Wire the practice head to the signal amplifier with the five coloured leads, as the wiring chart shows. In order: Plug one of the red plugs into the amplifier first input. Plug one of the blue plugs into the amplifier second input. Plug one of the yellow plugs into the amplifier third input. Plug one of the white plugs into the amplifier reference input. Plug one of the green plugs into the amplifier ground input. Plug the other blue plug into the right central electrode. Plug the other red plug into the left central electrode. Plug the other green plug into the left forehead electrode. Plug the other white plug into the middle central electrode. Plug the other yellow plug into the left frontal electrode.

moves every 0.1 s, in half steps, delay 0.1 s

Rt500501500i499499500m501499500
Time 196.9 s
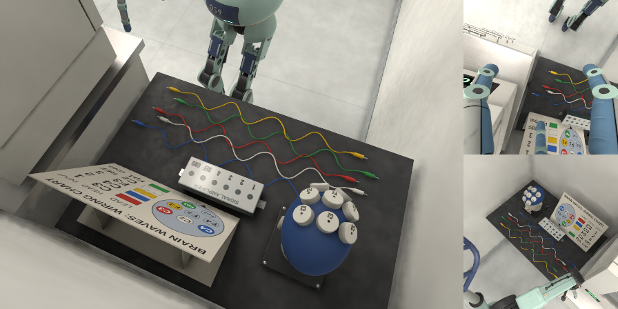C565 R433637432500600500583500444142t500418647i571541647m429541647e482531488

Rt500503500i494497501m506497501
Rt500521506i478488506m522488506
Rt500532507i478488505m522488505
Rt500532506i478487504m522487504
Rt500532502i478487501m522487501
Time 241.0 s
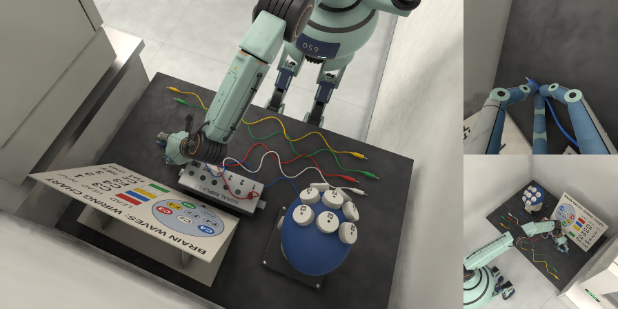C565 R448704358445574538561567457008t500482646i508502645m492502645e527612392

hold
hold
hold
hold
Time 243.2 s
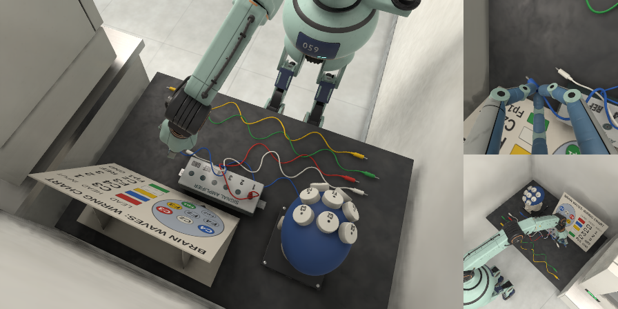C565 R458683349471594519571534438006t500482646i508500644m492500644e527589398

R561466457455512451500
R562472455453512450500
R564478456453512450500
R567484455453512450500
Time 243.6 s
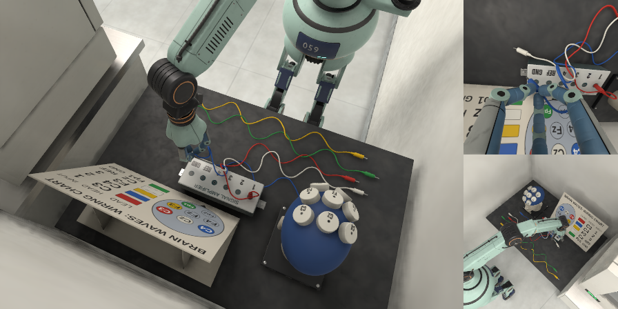C565 R474675338509598483567481428006t500482646i508500644m492500644e525580404

R571488450453512450500
R573496449456512453500
R576504448458510458500
R567516453466508466500
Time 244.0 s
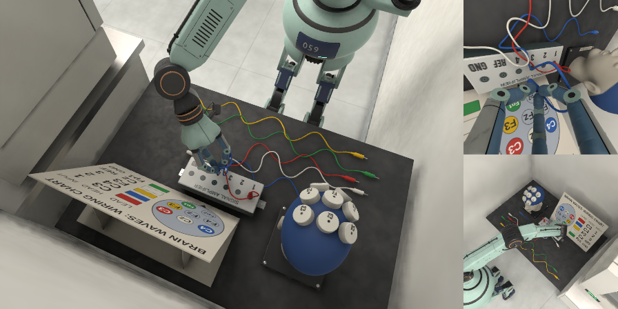C565 R490673326536579451547439436006t500482646i508500644m492500644e523579407

R556528459476506474500
R535538477486504486500
R514538490494502493500
R505524498497500497500
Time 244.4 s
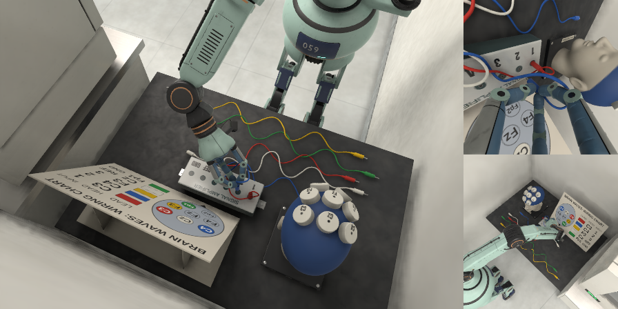C565 R500678319545565439534424444006t500482646i508500644m492500644e522584405

hold
hold
hold
R499504502504500501500
R499506502507500503500
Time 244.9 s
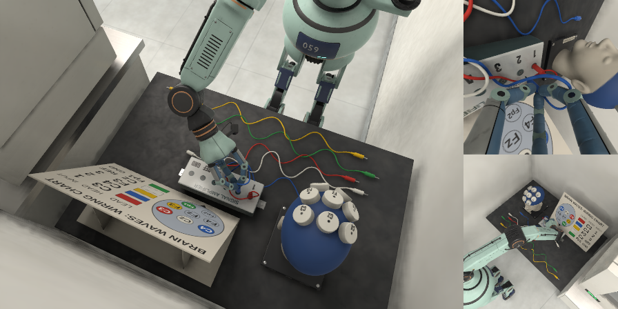C565 R500680319546564438534423445006t500482646i508500644m492500644e521587404

R500508500510500502500
R500508500510500502500
R500508500
R500504500502500501500
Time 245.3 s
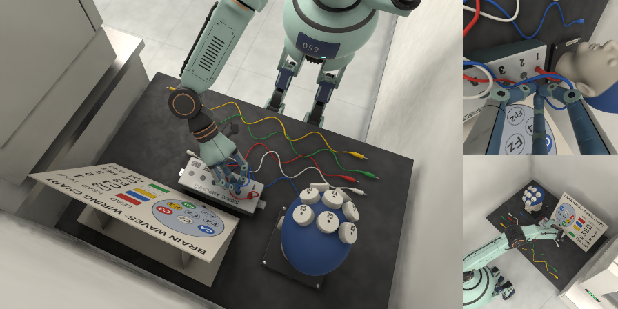C565 R500682319545568442535427440006t500482646i508500644m492500644e522587403

R500506500
R500508500
R500508500
R500508500
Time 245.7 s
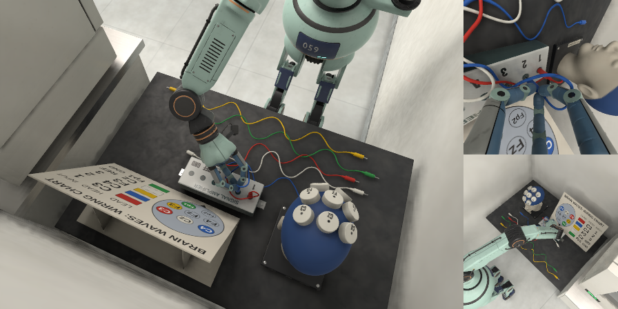C565 R500683319545569443535428440006t500482646i508500644m492500644e522588403

R499510502
R499510502
R499510502
hold
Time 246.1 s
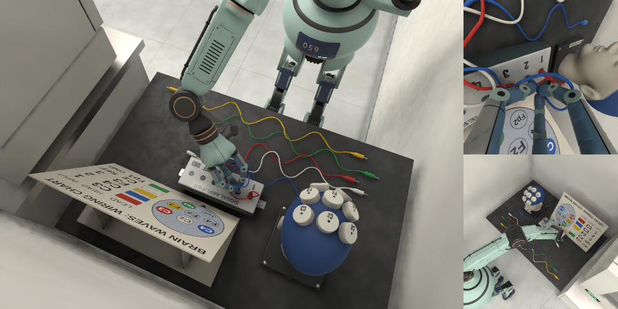C565 R500684319545569443535428440006t500482646i508501644m493502644e522589403

hold
hold
hold
hold
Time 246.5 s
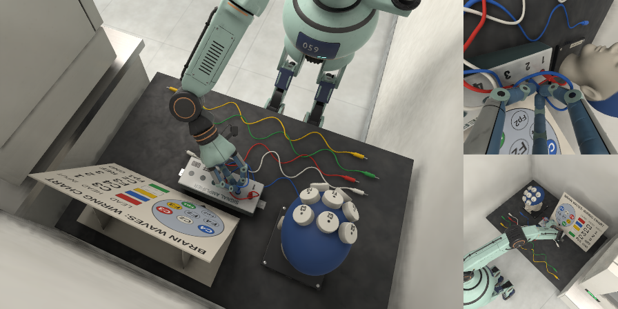C565 R500685319544569443535428440006t500483646i508502644m493502644e521589403

hold
R499508502
R499516502
R499522504
